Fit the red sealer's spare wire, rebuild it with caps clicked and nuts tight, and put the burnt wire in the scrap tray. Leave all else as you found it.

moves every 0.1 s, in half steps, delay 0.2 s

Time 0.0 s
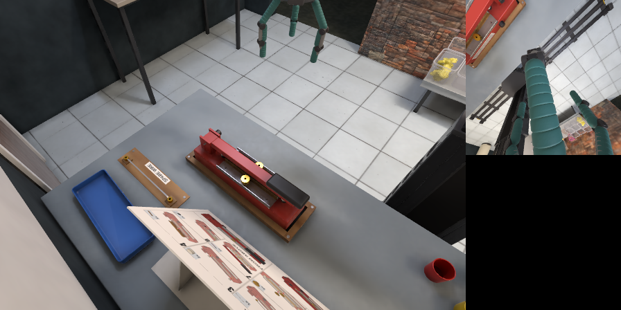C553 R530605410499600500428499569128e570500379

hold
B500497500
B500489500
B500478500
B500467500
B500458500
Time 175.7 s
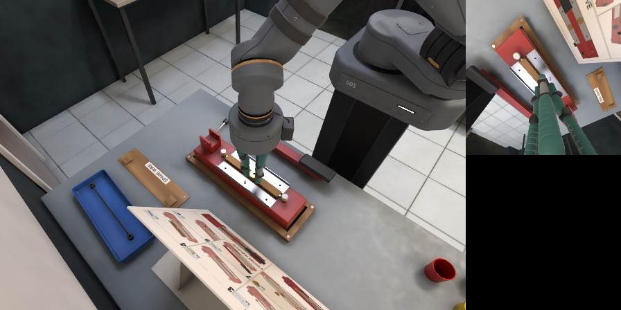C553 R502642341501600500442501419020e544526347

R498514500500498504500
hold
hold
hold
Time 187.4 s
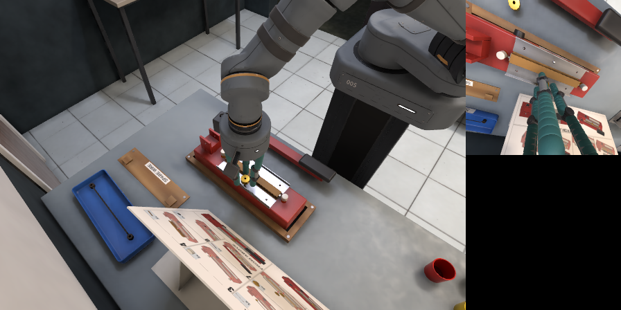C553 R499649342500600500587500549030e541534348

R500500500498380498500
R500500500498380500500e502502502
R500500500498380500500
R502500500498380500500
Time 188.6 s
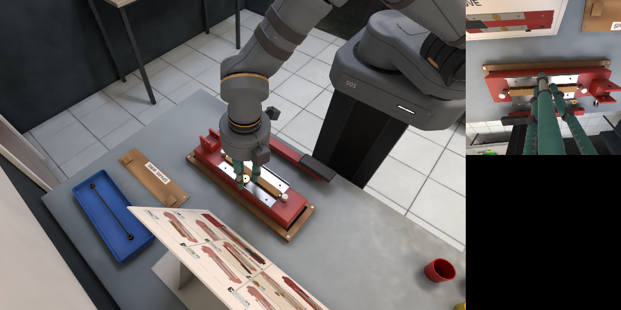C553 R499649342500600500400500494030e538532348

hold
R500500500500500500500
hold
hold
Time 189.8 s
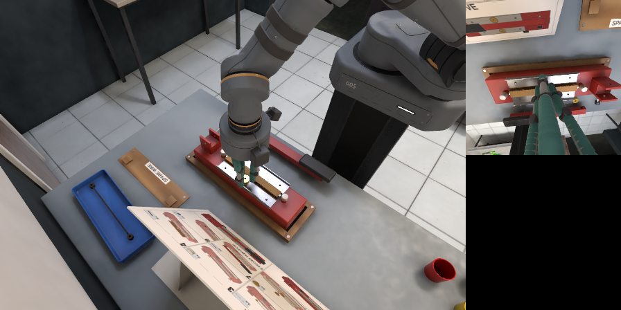C553 R499649342500600500402500520020e539532348

R500500500500620500500e508506505
R500500500500620500500
R500500500502620500500
R500500500502622500500
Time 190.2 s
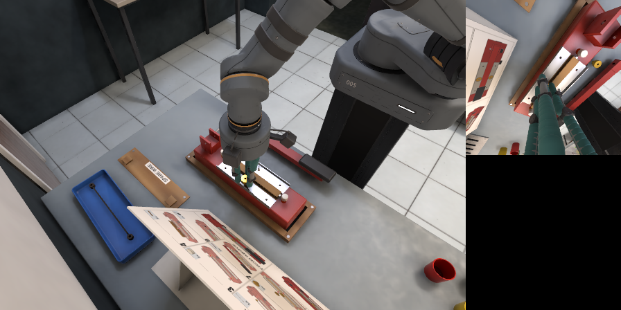C553 R499649342500600500454500589020e539532348

R500500500502622500500
R500500500502620500500
R498500500502620500500e508506501
R498500500502620500500
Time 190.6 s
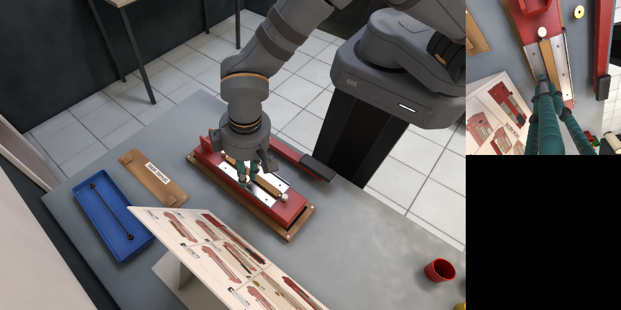C553 R499649342500600500541500591020e540533348

R498500500502620500500
R498500500502620500500
R498500500502620500500
R498500500504620500500
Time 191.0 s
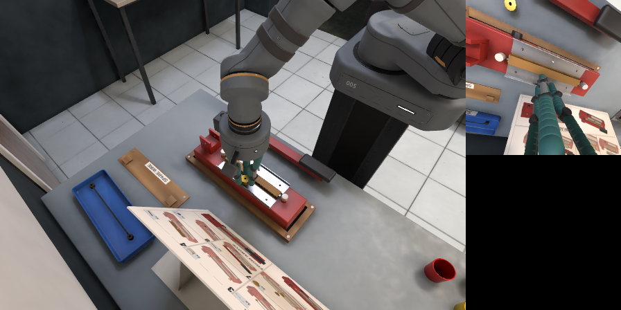C553 R499649342500600499597500525020e541534348

R498500502504622500500e510510501
R498500502502620500500
R500500502502620502500
R500500502502620500500
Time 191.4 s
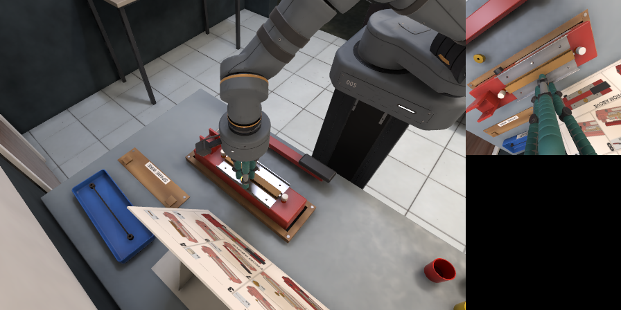C553 R499649342500600500580499440020e541535348

R500500502502594500500
R500500502502546500500
hold
hold
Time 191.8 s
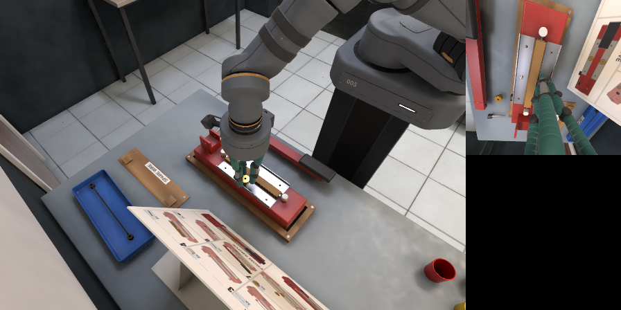C553 R499649342500600499518499402020e542535349

R500500502502500498510
R500500500502500498509
hold
hold
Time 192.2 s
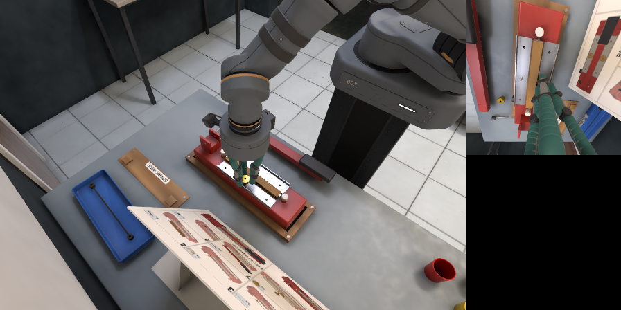C553 R499649342500600500515500401022e542535349

R502500500500492500500
R500500500498450500500
R500500500498404500500
R500500500500384500500
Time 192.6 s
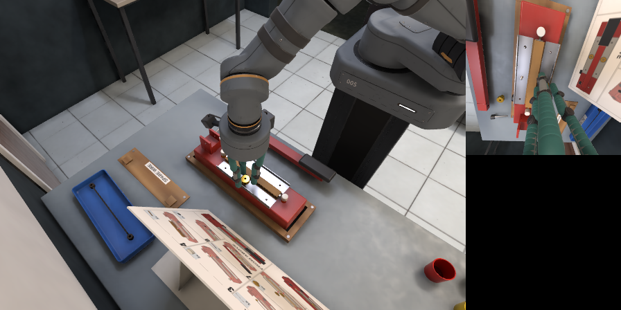C553 R499649342500600500522500402029e542535348

R502500500500382500500
R500500500498380500500e502500502
R500500500498380500500
R500500500498380500500
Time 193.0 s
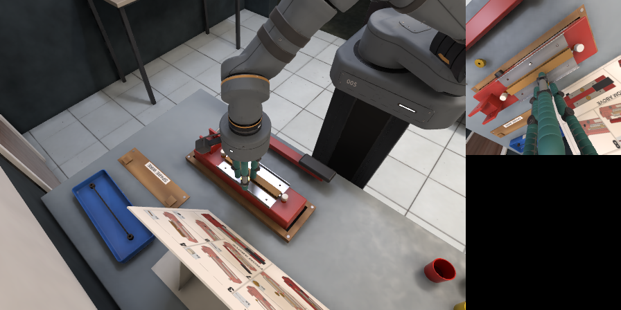C553 R499649342500600500588500452030e541534348

R500500500498380500500
R498500500498380500500
R502500500500380500500
R500500500500382500500e498502498
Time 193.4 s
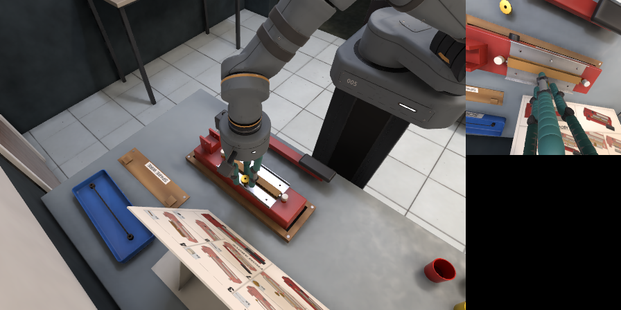C553 R499649342500600500592500539029e541534348

R500500500498380498500
R500500500498380498500
R500500500498380500500
R500500500498380500500e498498500
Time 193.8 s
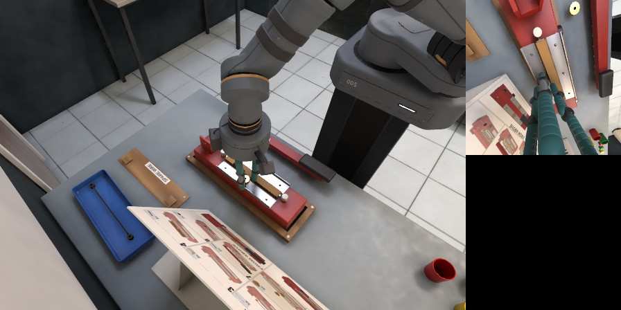C553 R499649342500600500528500596029e540533348

R500498500500380500500
R500500500500380500500
R500500500498380500500
R500500500498380498500e500500502
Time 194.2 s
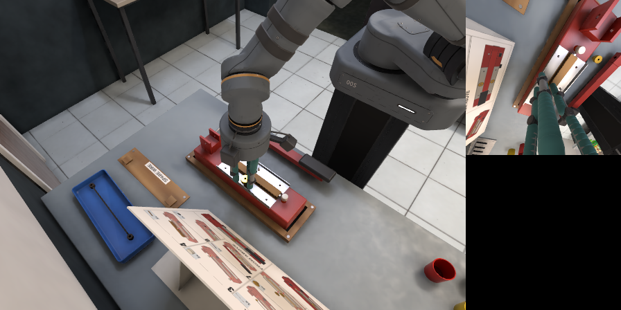C553 R499649342500600500443500582029e539532348

R500500500500380498500
R500500500500380500500
R500502500498388500482
R500500500498430500500
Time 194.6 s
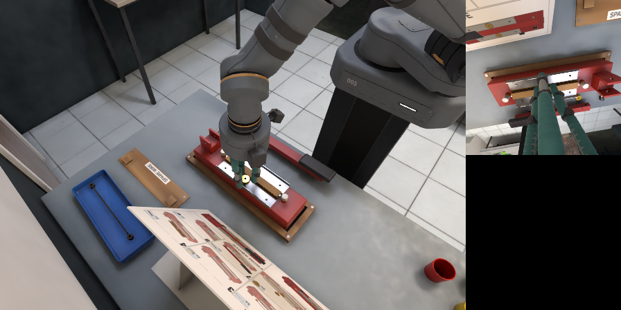C553 R499649342500600500400500507030e539532348

R502500500500476500500
hold
hold
hold
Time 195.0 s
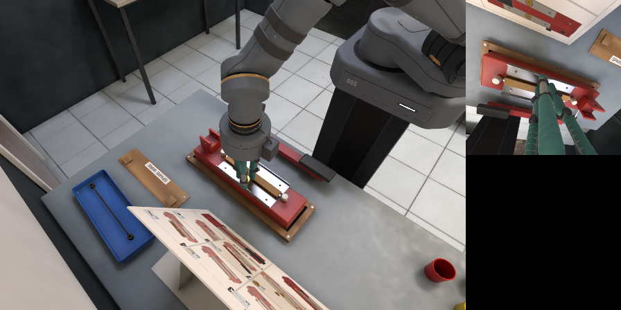C553 R499649342500600500406500465021e538531347

R500498500500508500500
R500498500500548500500
R500498500502594500500
R500498500502616500500e510506501
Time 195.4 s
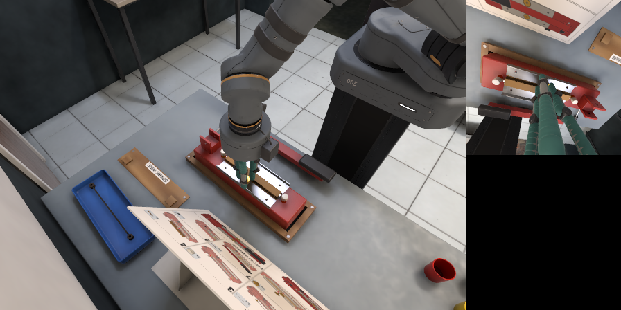C553 R499649341500600500404500471020e538531347

R500498500502620500500
R500498500500620500500
R500498500500620500500
R500498500502620500500
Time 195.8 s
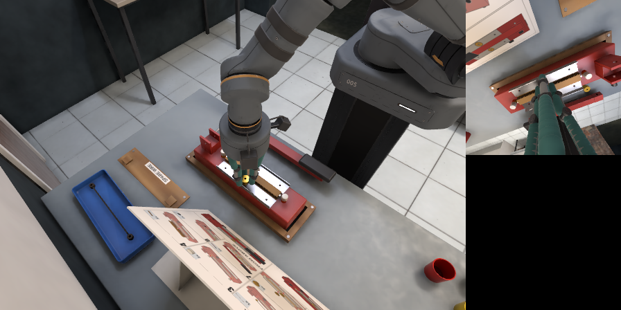C553 R499649342500600500415500553020e539532348

R500498500502620500500
R500498500502620500500e506504501
R500498500502620500500
R500498498502620500500
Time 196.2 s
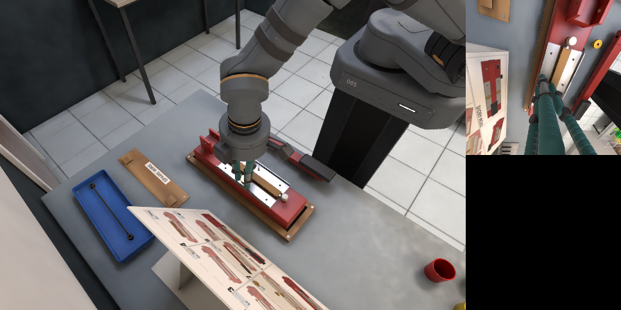C553 R499649342500600500488500599020e539532348

R500498498502620500500
R500498498502620500500
R500498498502620500500e512506503
R500498498502618500500
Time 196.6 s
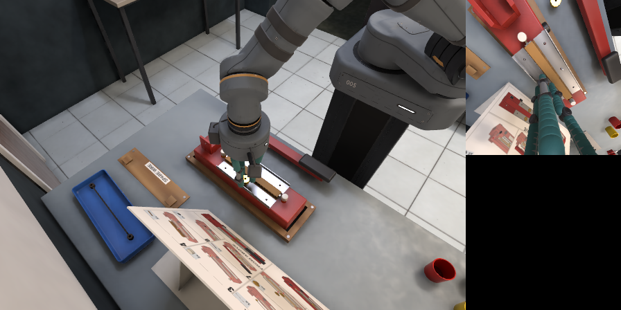C553 R499649342501600500570500572020e540533348

R500498498502620502500
R500498498502620502500
R500498498502620500500
R498498498502622500500
